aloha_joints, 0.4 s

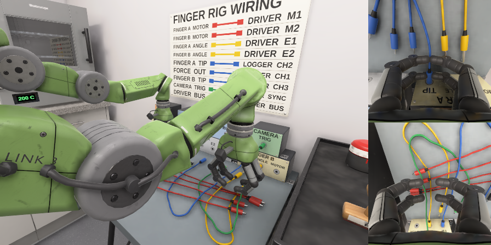R joints 6 -19 68 59 126 139 31, 479 -242 59, 0 0 -100, 1 100 0, 20, tips 18 -18 130, 18 18 130, -18 18 130, -18 -18 130. L joints -1 32 27 35 142 115 52, 641 189 21, 0 0 -100, 1 100 0, 0, tips 18 6 131, 18 -7 131, -18 -11 129, -18 11 130. Torso joints 722. Base. Camera 86 -402 370, 73 61 -32, 65 -76 1
[-0.014, 0.559, 0.468, 0.611, 2.481, 2.003, 0.916, 0.00, 0.018, 0.006, 0.131, 0.018, -0.007, 0.131, -0.018, -0.011, 0.129, -0.018, 0.011, 0.130, 0.112, -0.325, 1.195, 1.026, 2.207, 2.431, 0.534, 0.16, 0.018, -0.018, 0.130, 0.018, 0.018, 0.130, -0.018, 0.018, 0.130, -0.018, -0.018, 0.130, 0.722, 0.000, 0.000, 0.000]

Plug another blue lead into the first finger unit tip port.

[-0.015, 0.553, 0.479, 0.616, 2.475, 2.014, 0.909, 0.18, 0.018, 0.020, 0.130, 0.018, -0.020, 0.130, -0.018, -0.019, 0.131, -0.018, 0.019, 0.130, 0.112, -0.330, 1.197, 1.030, 2.206, 2.432, 0.534, 0.16, 0.018, -0.018, 0.130, 0.018, 0.019, 0.130, -0.018, 0.019, 0.130, -0.018, -0.019, 0.130, 0.722, 0.000, 0.000, 0.000]
